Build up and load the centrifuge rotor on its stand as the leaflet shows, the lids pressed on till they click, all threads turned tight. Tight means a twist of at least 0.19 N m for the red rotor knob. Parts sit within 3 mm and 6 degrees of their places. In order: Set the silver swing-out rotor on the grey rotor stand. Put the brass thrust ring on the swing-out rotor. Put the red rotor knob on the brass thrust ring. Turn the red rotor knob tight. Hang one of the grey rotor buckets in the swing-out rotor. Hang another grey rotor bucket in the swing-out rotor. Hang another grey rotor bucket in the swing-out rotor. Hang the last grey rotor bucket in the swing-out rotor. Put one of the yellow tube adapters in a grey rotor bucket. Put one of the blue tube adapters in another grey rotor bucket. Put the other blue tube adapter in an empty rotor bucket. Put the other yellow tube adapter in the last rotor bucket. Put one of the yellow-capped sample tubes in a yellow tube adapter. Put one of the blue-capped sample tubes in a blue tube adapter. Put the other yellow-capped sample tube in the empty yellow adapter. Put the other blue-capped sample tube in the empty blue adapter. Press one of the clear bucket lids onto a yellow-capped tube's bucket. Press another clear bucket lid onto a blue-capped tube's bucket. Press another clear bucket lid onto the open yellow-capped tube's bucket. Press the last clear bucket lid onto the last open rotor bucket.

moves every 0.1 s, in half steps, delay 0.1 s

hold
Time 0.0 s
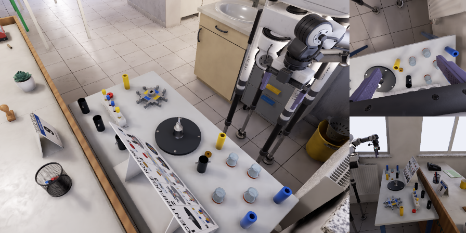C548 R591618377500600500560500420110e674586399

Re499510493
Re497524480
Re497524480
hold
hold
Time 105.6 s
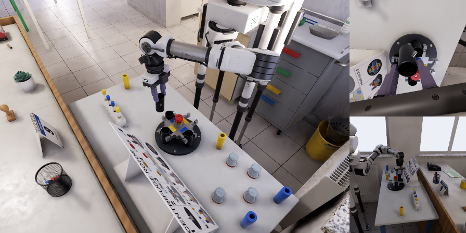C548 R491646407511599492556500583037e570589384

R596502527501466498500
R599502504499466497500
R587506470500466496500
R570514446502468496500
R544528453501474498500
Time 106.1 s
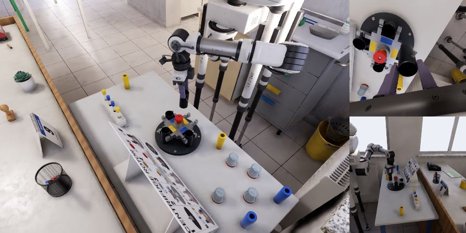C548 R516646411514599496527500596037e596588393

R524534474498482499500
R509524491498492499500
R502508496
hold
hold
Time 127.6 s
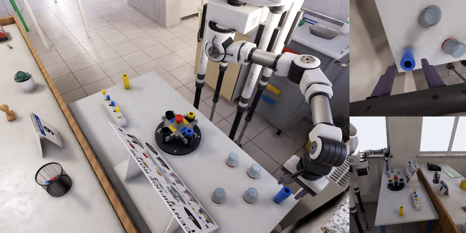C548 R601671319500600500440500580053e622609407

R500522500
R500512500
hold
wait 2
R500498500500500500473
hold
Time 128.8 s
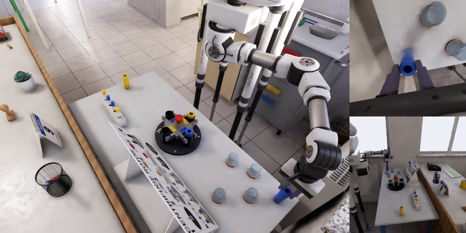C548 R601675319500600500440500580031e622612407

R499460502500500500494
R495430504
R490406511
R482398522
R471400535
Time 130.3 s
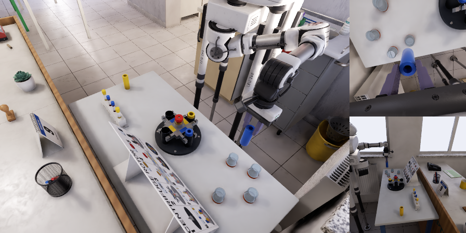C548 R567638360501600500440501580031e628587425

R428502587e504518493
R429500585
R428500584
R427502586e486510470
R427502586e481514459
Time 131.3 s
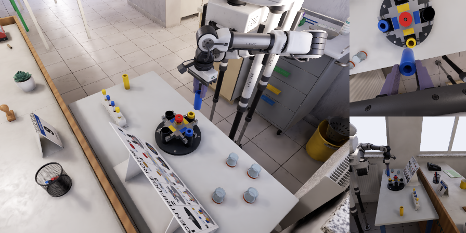C548 R526638405501600499440501580031e617587411

R397504526e388508411
R394508497e386500428
R412518484e407520441
R444532487e441536458
R473532491e472528479
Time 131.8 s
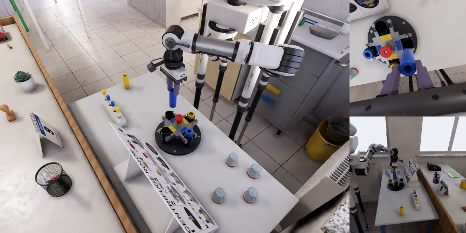C548 R502640408501600500440500580031e589589390

R491516495
hold
hold
hold
R500520500
R500538500498500499500
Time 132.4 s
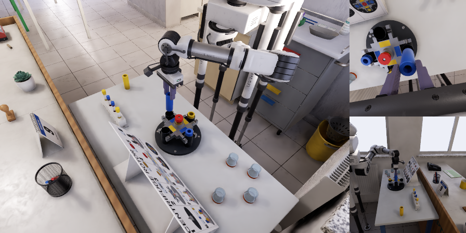C548 R498645407500600500440500580031e586592387

R500538500
R499532502
R499540502
R500554500
R500564500
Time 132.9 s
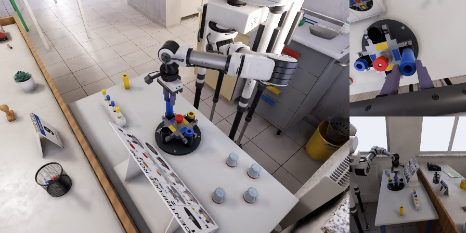C548 R498655407501600499440501580031e585596385

R500566500
R500552500
R500532500
R500514500
R500504500
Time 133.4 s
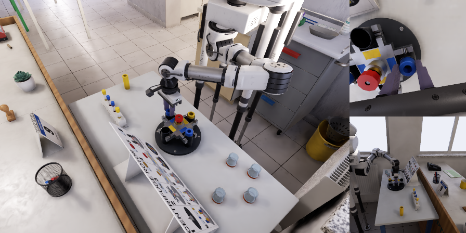C548 R498670407501600499440501580031e584602383

hold
hold
R499500502500500500512
hold
R500500500
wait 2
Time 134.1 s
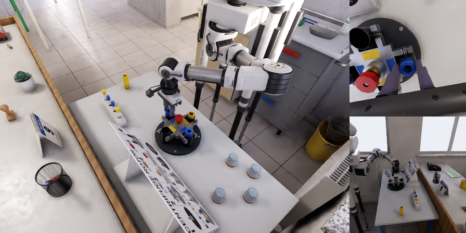C548 R498670407501600499440501580032e584602383

hold
R499488502
R498466504
R484454519500502500500
R460460547500504500500
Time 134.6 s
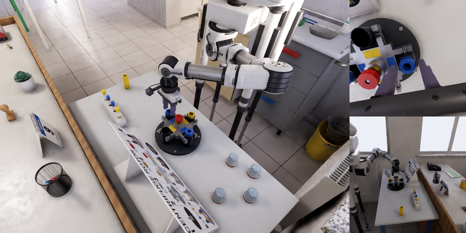C548 R498667408500600499440501580043e584600384

R440472568500506500504
R434484576500506500500e396482485
R436492577500506500506e391490489
R436496577502508501500e388490499
R436500577502508501500
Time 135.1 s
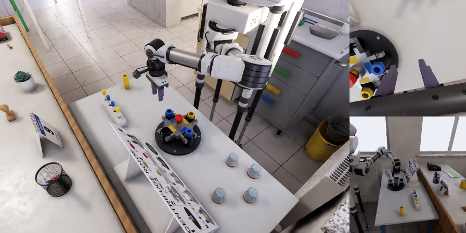C548 R483660425500600499444501583048e561594380

R435502579502506501500
R433502578502506501504
R434504576500506500500
R434506576500506500500
R436508577502506501500
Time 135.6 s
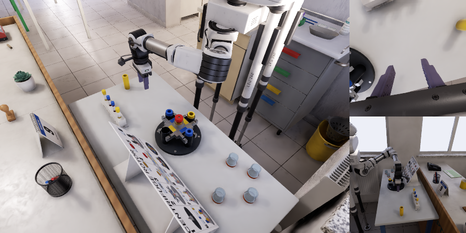C548 R465660446501600499450501586053e530591385

R436510577502506501500
R434512576502506501500e407514549
R434514576501508503500e412518554
R437516575501508503500e417520556
R446516567
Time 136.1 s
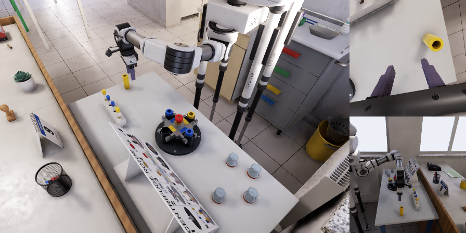C548 R448663465501600500454500589053e503594398

R458514551500504500500
R474508529
R489502512
hold
hold
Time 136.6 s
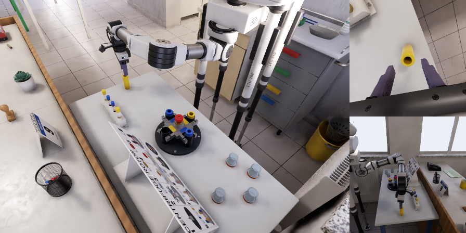C548 R437666479501600500458500591053e491597408

hold
R498522499
R496542498
R498542499
R500530500
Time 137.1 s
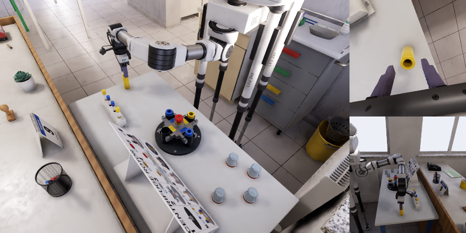C548 R436671478501600500458500591053e490599408

R500518500
R500506500
hold
hold
R500500500502500501473
R500500500
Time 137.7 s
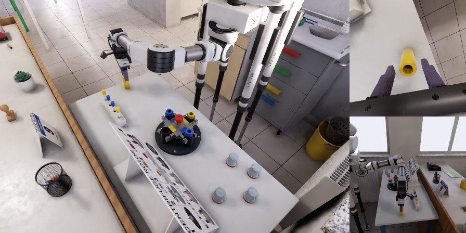C548 R436675478501600500458500591053e490601408

R500500500500500500500
hold
hold
hold
hold
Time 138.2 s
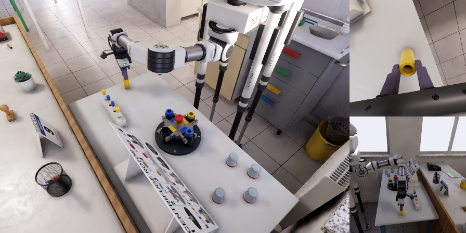C548 R436675478500600501458500591030e490601407

R500500500500500500495
R501484498
R503458495
R513436480
R527426456
R539432432
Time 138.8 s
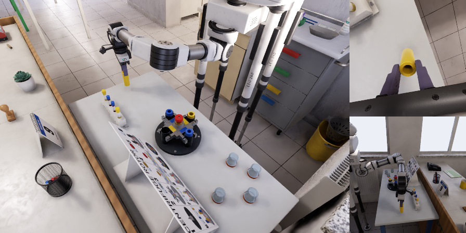C548 R438665475500600501458499591030e493597406

R548448419
R555464411
R556476408
R556484405
R556486405e597508455
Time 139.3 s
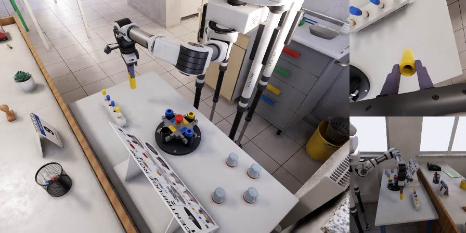C548 R452654452500600501458499591030e516590391

R557488406
R557488406
R556488405
R556488405
R556488405498500499500
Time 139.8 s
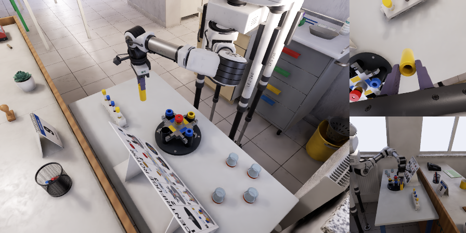C548 R467650429500600501458499591030e544593382

R556488405
R556488405
R556488405
R556488405e575520507
R556488405
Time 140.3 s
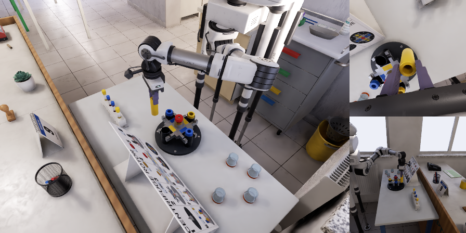C548 R484647400500600501458499591030e570596381

R549490417
R540490435
R523494460
R509498482
hold
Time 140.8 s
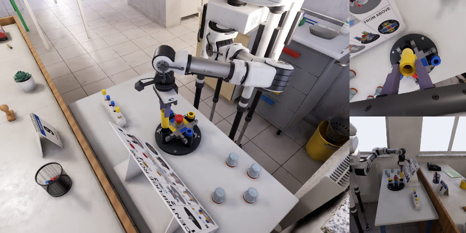C548 R494645383500600501458499591030e583599384

hold
hold
R499520502
R501540503
R501540503
R499532502
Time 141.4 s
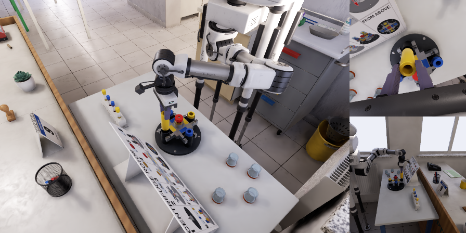C548 R495648383500600500458500591030e584601383

R500540500
R500554500
R501566498
R500568500
R500552500
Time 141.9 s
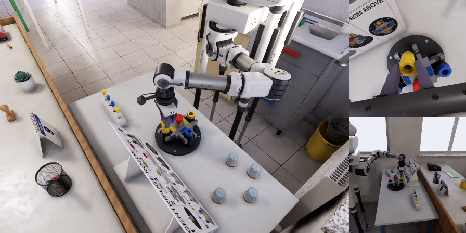C548 R495662383500600500458500591030e584608382

R500532500
R502514501
R502504501
R500500500
hold
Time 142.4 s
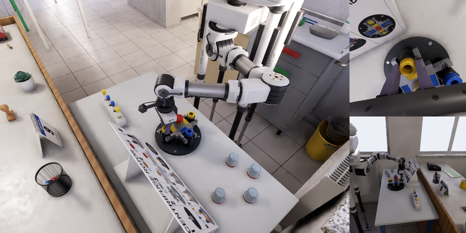C548 R495670383500600500458500591030e585611382

R500500500500500500513
hold
hold
hold
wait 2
R500496500
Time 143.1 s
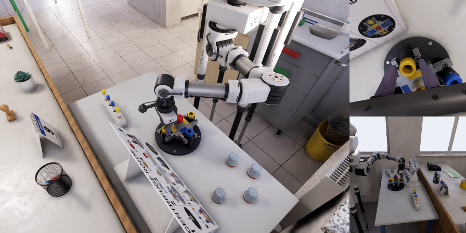C548 R495670383500600500458500591043e585611382

R497474501500502500500
R491452504500506500500
R462450521500516500500e458482490
R429462538500524500500
R411480546501528498500
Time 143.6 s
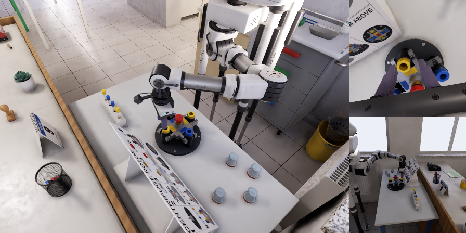C548 R489661386500600500466500594043e581608381

R407494549500530500497
R406500551500530500500
R405500550500528500500
R405500550499528502500
R405500550499528502500
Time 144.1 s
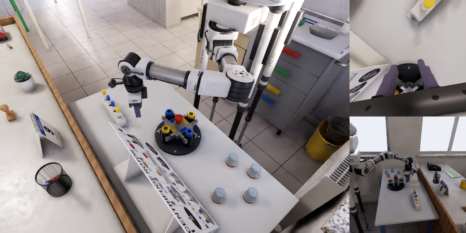C548 R463660399501600500493500600040e553606378

R407500549499528502500
R411504546502528501500
R429512538502524501500
R453516525499516502500
R478510511499508502500
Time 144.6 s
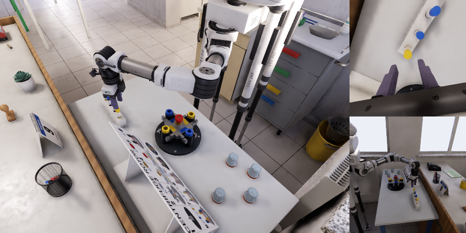C548 R441662411501600500518499598040e527607382

R494504504
R500500500
hold
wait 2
R501514498
R501530498
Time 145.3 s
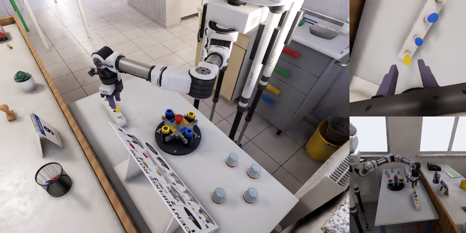C548 R439662412501600500520500598040e524607383

R501536498e499522497
R500532500e499524497
R500526500
R500520500
hold
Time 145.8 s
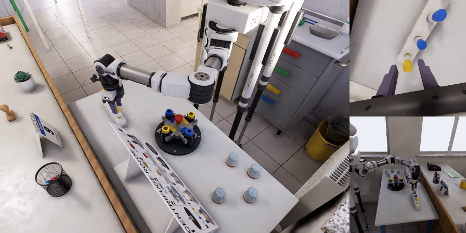C548 R439670412501600500520500598040e524612382

hold
hold
R500500500500500500475
hold
hold
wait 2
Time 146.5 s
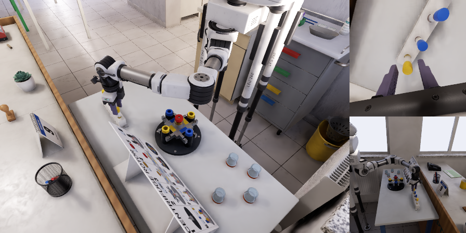C548 R439672412501600500520500598036e524613382

hold
hold
hold
R500486500500500500496
R500464500
R501438498
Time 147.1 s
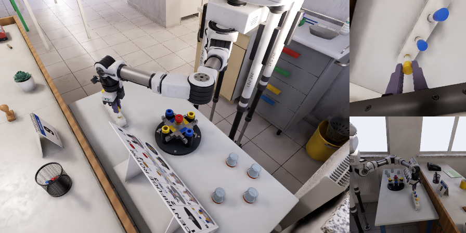C548 R439671412501600500520500598018e524612382

R501414498
R509404496
R521402490
R540416480
R559438468
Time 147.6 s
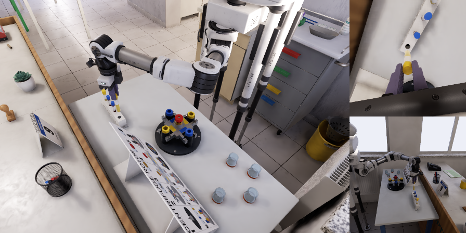C548 R440651411500600500520500598018e526601383

R577462459
R586484454
R589498454
R589502454e598496494
R589500454e599482504
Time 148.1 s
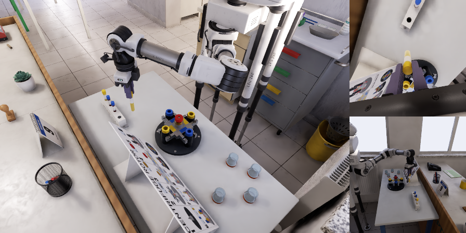C548 R462639400500600500519500598018e548598380

R590500452e597490507
R590502452
R589504454
R576508461
R553512471
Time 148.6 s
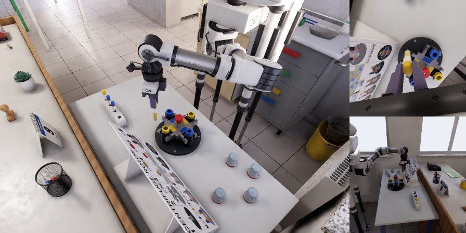C548 R487639387500600500520500598018e575598382

R529514483
R513508493
hold
hold
hold
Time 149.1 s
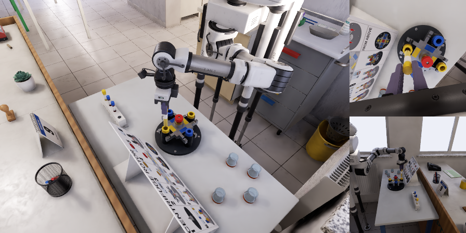C548 R495642383501600500520500598018e583600383

R500516500
R500530500
R500532500
R500530500
R500542500
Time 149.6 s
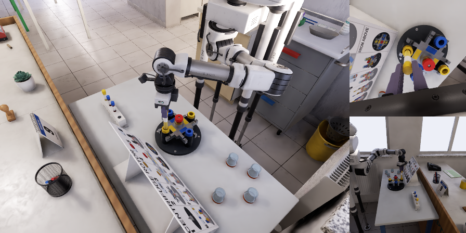C548 R495647383501600500519500598018e583602383

R500556500
R500564500
R500562500
R502546501
R500530500
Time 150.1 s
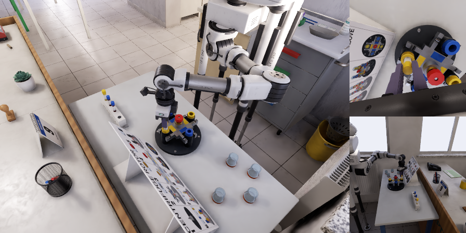C548 R495661383501600500520500598018e584609382

R500514500
hold
hold
R500504500503500499500
R500506500
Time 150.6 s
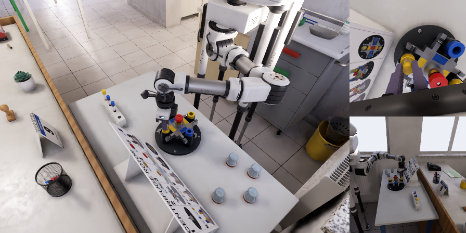C548 R495665383500600500519500598018e585611382

hold
hold
R500506500500500500512
hold
hold
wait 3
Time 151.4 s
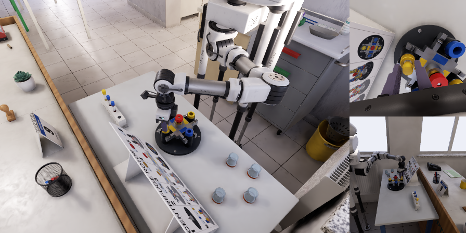C548 R495666383501600501519499598030e584612382

R499484502
R499460502
R483446511500504500500
R453446530500512500500
R427462546500516500504
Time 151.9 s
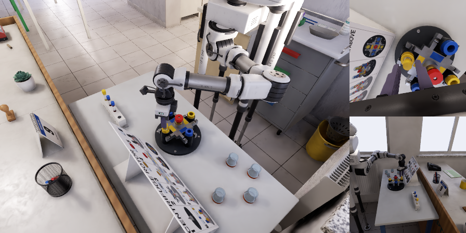C548 R493659384500600501521499598030e583608382

R414482553500516500500
R408498556500516500506e397500486
R408508556500518500500
R410514557500518500500
R410516557500516500500
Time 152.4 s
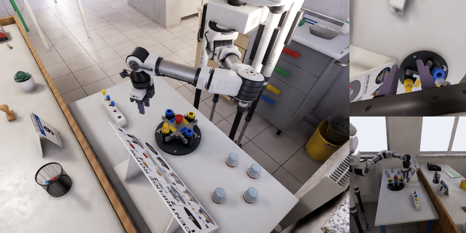C548 R473654396501600500534499594036e557605378

R408516556499516502500
R408518556501516503500
R411520555502518501500
R411522555500518500500
R421518549499514502500
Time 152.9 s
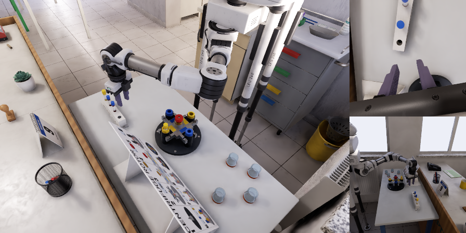C548 R445659413501600501550499586036e529606381

R440514539499510502500
R463508524499508502500
R484504510
hold
hold
